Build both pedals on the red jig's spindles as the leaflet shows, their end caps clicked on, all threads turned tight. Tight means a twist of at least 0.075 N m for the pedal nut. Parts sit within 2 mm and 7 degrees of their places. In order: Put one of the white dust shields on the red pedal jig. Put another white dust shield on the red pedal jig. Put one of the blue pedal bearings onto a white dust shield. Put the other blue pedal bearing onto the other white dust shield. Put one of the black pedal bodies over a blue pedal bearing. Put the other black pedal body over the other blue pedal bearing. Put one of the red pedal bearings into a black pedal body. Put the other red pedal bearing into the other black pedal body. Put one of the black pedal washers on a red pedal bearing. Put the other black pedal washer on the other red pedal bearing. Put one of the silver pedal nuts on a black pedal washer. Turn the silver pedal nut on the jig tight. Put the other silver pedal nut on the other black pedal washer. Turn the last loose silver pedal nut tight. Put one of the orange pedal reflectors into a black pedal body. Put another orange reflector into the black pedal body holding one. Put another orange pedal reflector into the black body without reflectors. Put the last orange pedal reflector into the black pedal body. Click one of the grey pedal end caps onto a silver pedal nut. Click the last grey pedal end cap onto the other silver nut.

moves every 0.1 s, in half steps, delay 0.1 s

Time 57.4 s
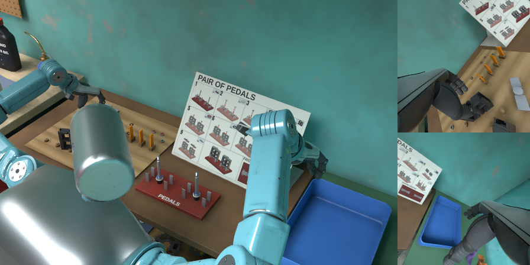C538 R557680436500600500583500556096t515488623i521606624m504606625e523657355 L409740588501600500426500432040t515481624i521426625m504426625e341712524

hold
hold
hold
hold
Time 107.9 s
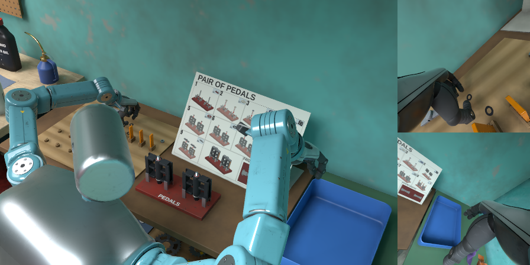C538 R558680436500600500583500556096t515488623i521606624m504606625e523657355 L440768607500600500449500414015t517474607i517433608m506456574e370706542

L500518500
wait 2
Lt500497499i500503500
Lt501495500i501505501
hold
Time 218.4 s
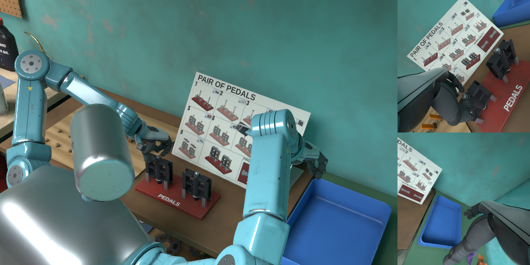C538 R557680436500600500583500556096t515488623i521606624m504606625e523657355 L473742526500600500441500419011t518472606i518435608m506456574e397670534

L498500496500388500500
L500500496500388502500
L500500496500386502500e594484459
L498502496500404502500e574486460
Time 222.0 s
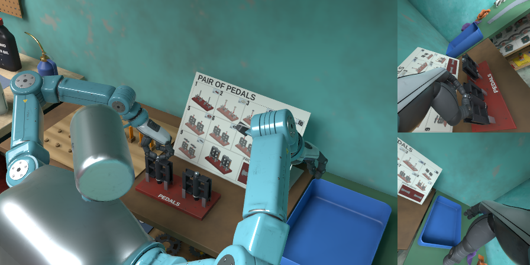C538 R557680436500600500583500556096t515488623i521606624m504606625e523658355 L474742526500600500405500532002t517466606i518442608m506455563e381696544

L502502496500604502500
L500502496500604500500e584516509
L500502496500604500500
L500502496502604500500
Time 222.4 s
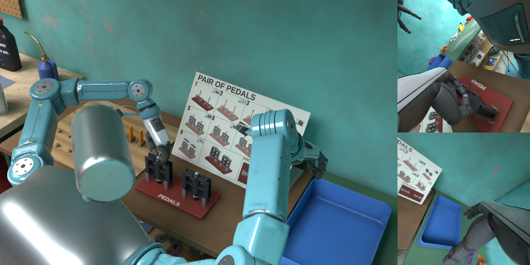C538 R558680436500600500583500556096t515488623i521606624m504606625e523656355 L474742526501600500451500587002t517466606i518442608m506455563e397700546

L500502496500602502500e597506491
L498502496500598502500e589492485
L498502498502592502500
L498502498502584502500e565494480
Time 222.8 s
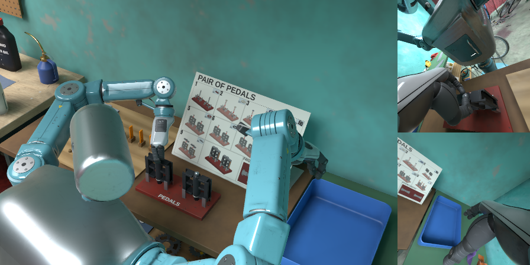C538 R558680436500600500583500556096t515488623i521606624m504606625e523657355 L474742525501600499520501598002t518466606i518442608m506455563e415700544

L498502498502576502500
L498502498502564502500e541480480
L498502500502538502500
hold
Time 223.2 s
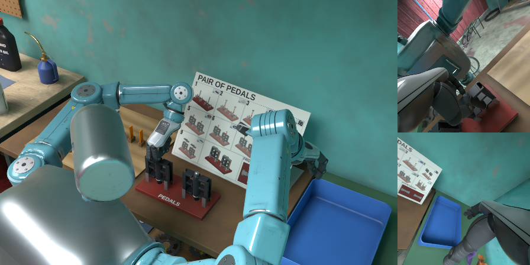C538 R558680436500600500583500556096t515488623i521606624m504606625e523657355 L474742525501600499564500577002t520466607i518442609m506455563e424697540

hold
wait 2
L498502502502502500500t500485492i503515491
Lt500496498i501505498
Lt500501500i500499500
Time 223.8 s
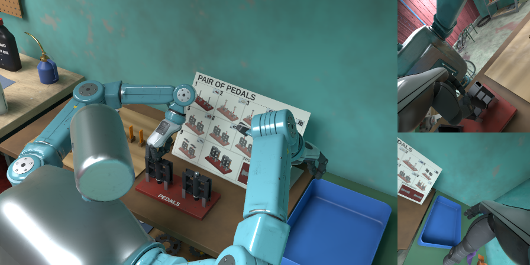C538 R558680436500600500583500556096t515488623i521606624m504606625e523657355 L474742525501600499566500575002t520466607i518442609m506455563e424697540

L498500502t500502500
L498488502t500502500i499497500
L500478500502492500500t500503501
L500480500502454500500t499506500i499493499m500501502e471488508
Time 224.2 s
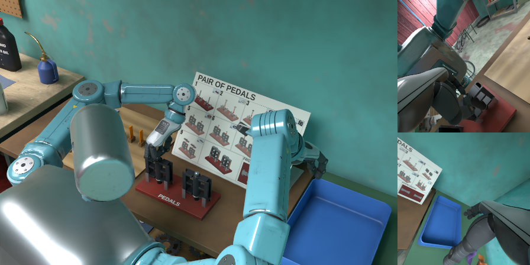C538 R558680436500600500583500556096t515488623i521606624m504606625e523657355 L474739525500600500562499578007t520469607i518439609m506455563e423696540

L500492500500414500500t498507500i499491499m500501506e439490519
L498500502498392500500t498505499i499493499e417492523
L498500500498386500500m500500506
L498498500500386500500t499500500m500500506
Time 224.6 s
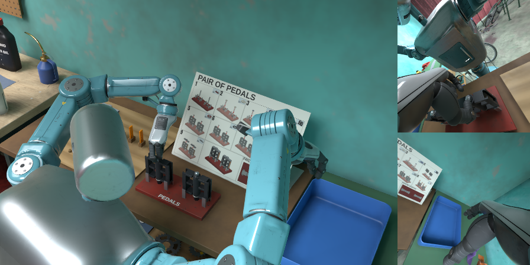C538 R557680436500600500583500556096t515488623i521606624m504606625e523657355 L473739525500600500501500600016t518475606i517432608m506456569e408695544

L500498500500386500500e393488506
L500500500498386498500
L500500500498386498500
L500500500498392498500e421474484
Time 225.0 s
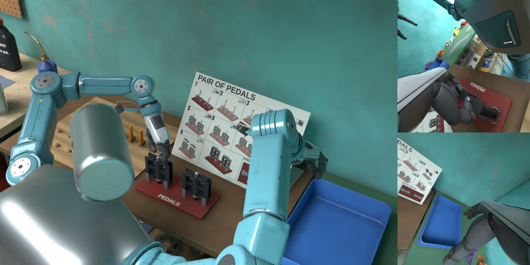C538 R557680436500600500583500556096t515488623i521606624m504606625e523657355 L473739525499600501428499569016t517475607i517431608m506457574e388692544

L500498498500398498500e439452475
L500498498500404498500
L498498498500410498500e477444473
L498500498498414498500e497454478
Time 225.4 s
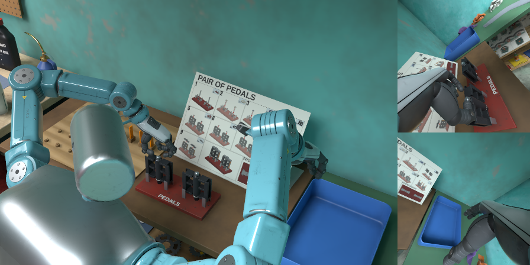C538 R557680436500600500583500556096t515488623i521606624m504606625e523657355 L473738525500600501400500506016t517475607i517431608m506457574e379682539

L500500498498414500500e514478493
L502500500500412500500e532500508
L499494514500426498500e530508510
L492484532500454498500e504506504
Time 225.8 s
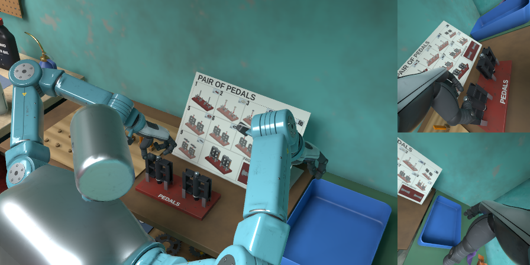C538 R558680436500600500583500556096t515488623i521606624m504606625e523657355 L473738526500600500413500450016t517475607i517431608m506457574e383680539

L483490557502472498500
L477510585502474498500
L472526603502470498500
L470530608502468498500
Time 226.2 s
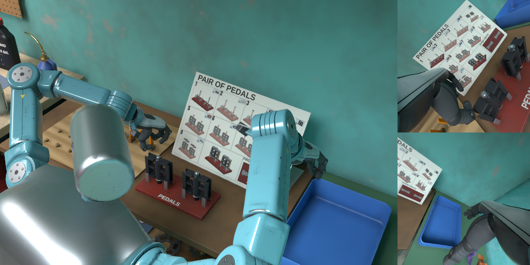C538 R557680436500600500583500556096t515488623i521606624m504606625e523657355 L469739542501600501426502433016t517475607i517431608m506457574e378685540

L470528608502468498500e476524503
L470528608502468498500
L473526597504472498500
L478522577502476500500
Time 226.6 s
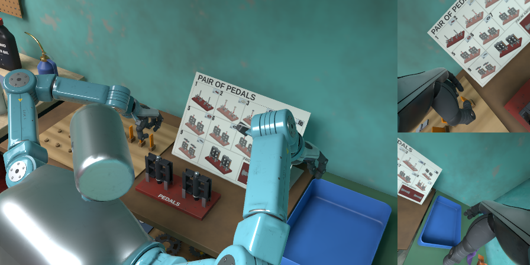C538 R557680436500600500583500556096t515488623i521606624m504606625e523657355 L463745563502600502442503418016t517475607i517431608m506457574e374690540

L485514549502484500500
L495506522
hold
hold
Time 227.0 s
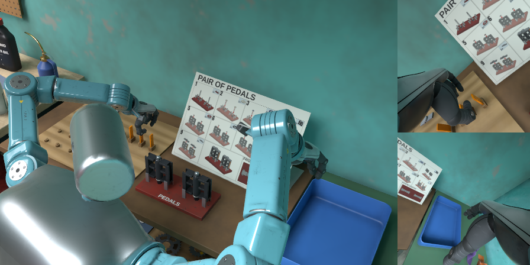C538 R557680436500600500583500556096t515488623i521606624m504606625e523657355 L461747570502600503448504414016t517475607i517431608m506457574e374691541

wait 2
L508510500
L514522501500502500500
L512528501
L506528500
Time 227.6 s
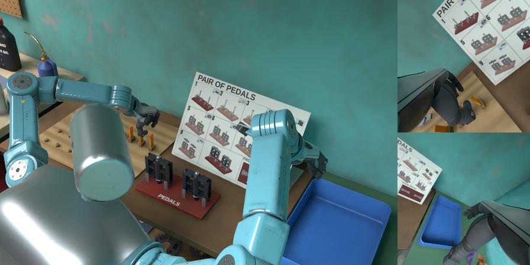C538 R558680436500600500583500556096t515488623i521606624m504606625e523657355 L462750570502600503448504415016t517475607i517431608m506457574e376692542

L502526500e504504502
L500524500e506504502
L500516500e500500500
hold
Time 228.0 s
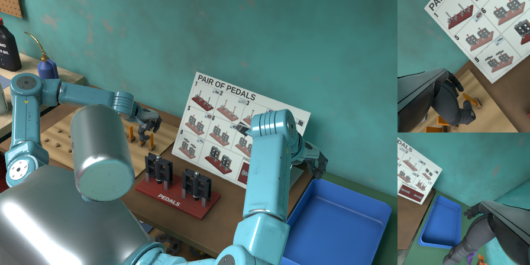C538 R558680436500600500583500556096t515488623i521606624m504606625e523657355 L463755570502600503448504415016t517475607i517431608m506457574e377693542

hold
hold
hold
hold
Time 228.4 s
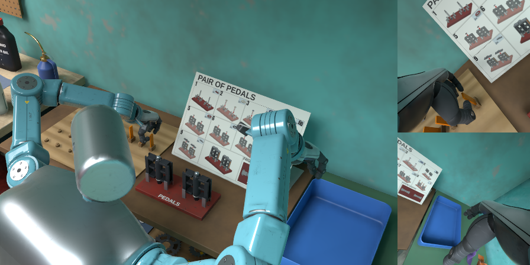C538 R557680436500600500583500556096t515488623i521606624m504606625e523657355 L463755570502600504448504415016t517475607i517431608m506457574e377693542

hold
Lt500495500i501505500
hold
hold
Lt500498500i500505500
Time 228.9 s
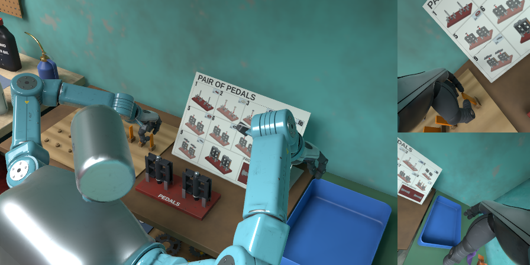C538 R557680436500600500583500556096t515488623i521606624m504606625e523657355 L463755570502600503448504415010t517471607i518435608m506457574e377693542

Li500505500
Lt500499500i500505500
Lt500497500i501505500
Lt500499500i500501500
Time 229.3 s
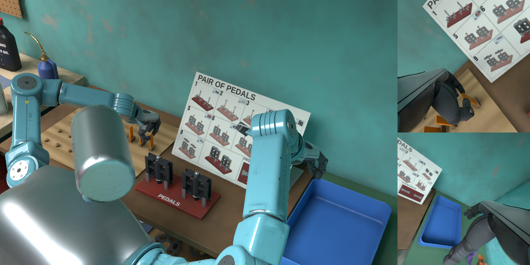C538 R557680436500600500583500556096t515488623i521606624m504606625e523657355 L463755570502600503448504415006t517469607i518440608m506457574e377693542

Lt500499499i500502499m500500499
Lt501498498i501503498m500500497
Li501503498
L500490500t501496498i501504498m500500497
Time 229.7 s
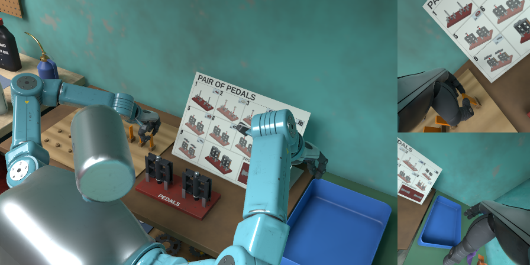C538 R557680436500600500583500556096t515488623i521606624m504606625e523657355 L463755570502600503448504415005t518468606i518441608m507456572e377693542

L500472500t500497499m500500497
L502450496m500500497
L507432490m500500497
L522432471
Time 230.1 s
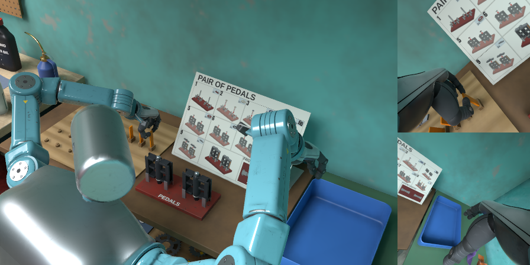C538 R557680436500600500583500556096t515488623i521606624m504606625e523657355 L463748570502600504448504415004t518468606i519441608m507456568e376690541

L541448442m500500497
L556466421e558454495
L563470415
L561472413
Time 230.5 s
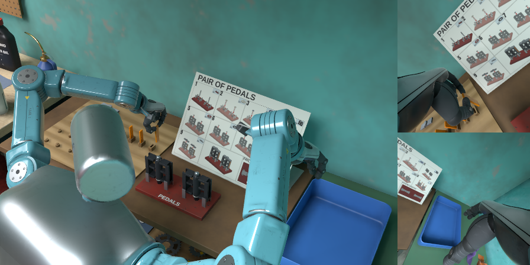C538 R558680436500600500583500556096t515488623i521606624m504606625e523657355 L472738557502600504448504415004t518468606i519441608m507456565e387681540

L561474413
L563472415e579460478
L563470415e580456470
L561470413e580460464
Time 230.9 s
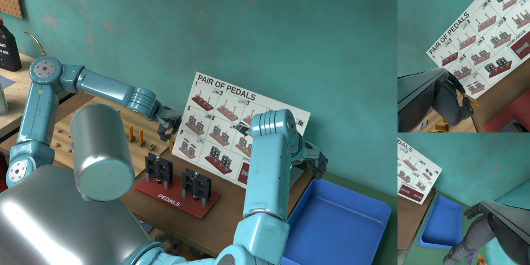C538 R558680436500600500583500556096t515488623i521606624m504606625e523657355 L485732539502600504448504415004t518468606i519441608m507456565e403673536

L561472413e580466460
L561472415500498500500
L561470413
L561472413
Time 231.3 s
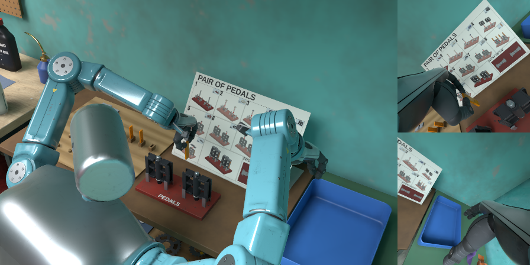C538 R557680436500600500583500556096t515488623i521606624m504606625e523657355 L498726521502600504449504414004t518468606i519441608m507456565e420667527

L561474415e573482442
L550492431e561490451
L528522460e541504474
L511534485e520510495
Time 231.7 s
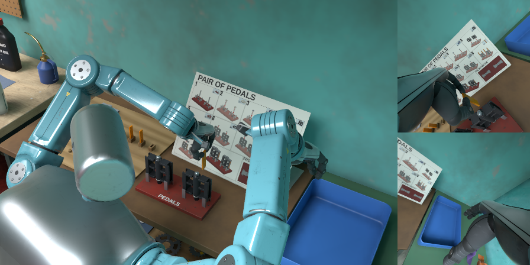C538 R558680436500600500583500556096t515488623i521606624m504606625e523657355 L509723506502600504449504414004t518468606i519441608m507456565e433665518

L502522498
L500506500
hold
hold
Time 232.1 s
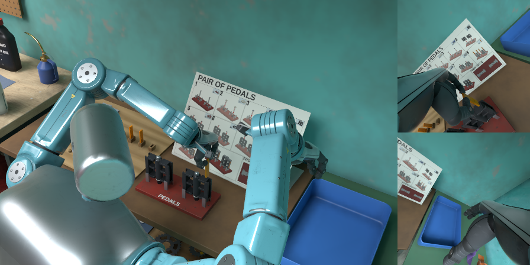C538 R557680436500600500583500556096t515488623i521606624m504606625e523657355 L510727505502600504449504414004t518468606i519441608m507456565e434666518

hold
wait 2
L504502492500502500500
L509504486500506500500
L507510488
